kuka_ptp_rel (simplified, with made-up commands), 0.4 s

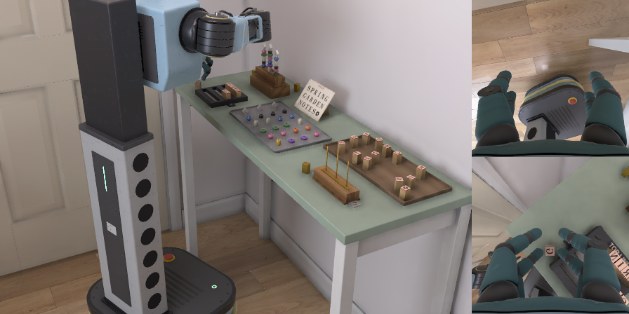R joints 81 -13 -101 81 56 -69 162, 414 209 883, 40 24 -88, 51 -86 0, 24, tips 19 -20 131, 19 20 131, -19 20 131, -19 -20 131. L joints 15 48 -102 63 -155 15 45, 145 378 464, 0 0 -100, 87 -49 0, 112, tips 19 66 131, 19 -66 131, -19 -66 131, -19 66 131. Torso joints 695. Base. Camera -977 -1303 1626, 64 61 -47, 69 -73 -1

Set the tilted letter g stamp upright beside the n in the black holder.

R: PTP_REL {A1 -4.71, A2 0.16, A3 1.04, A4 -1.30, A5 -4.42, A6 -0.78, A7 -1.20}
R: GRIP(23.6)
L: PTP_REL {A1 -0.01, A2 -0.07, A3 -0.01, A4 -0.10, A5 0.01, A6 -0.04, A7 0.00}
